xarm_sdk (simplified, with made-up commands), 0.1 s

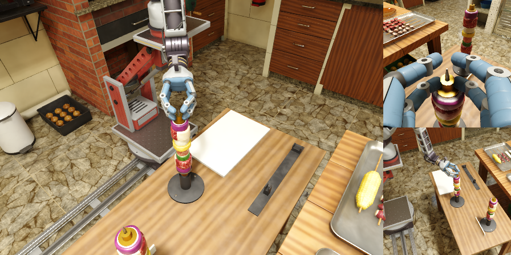R 669 -459 369, 62 -71 -34, -76 -65 0, 10, tips 18 -13 147, 18 13 147, -18 15 147, -18 -15 147. Base. Camera 1068 -861 826, -49 55 -68, 77 63 -4
arm.set_servo_cartesian([668.9, -459.1, 368.9, -179.6, -70.3, -49.5])
arm.set_gripper_position(67)
arm.move_thumb(18.5, -12.8, 146.6)
arm.move_index(18.4, 13.1, 146.7)
arm.move_middle(-18.4, 14.7, 147.0)
arm.move_ring(-18.4, -14.6, 147.0)
base.move(0.0, 0.0, 0.0)

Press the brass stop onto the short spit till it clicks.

arm.set_servo_cartesian([668.9, -459.1, 372.5, -179.6, -70.4, -49.6])
arm.set_gripper_position(105)
arm.move_thumb(18.5, -17.3, 146.6)
arm.move_index(18.4, 17.1, 146.7)
arm.move_middle(-18.4, -6.3, 136.0)
arm.move_ring(-18.4, 7.4, 134.5)
base.move(0.0, -0.1, 0.0)
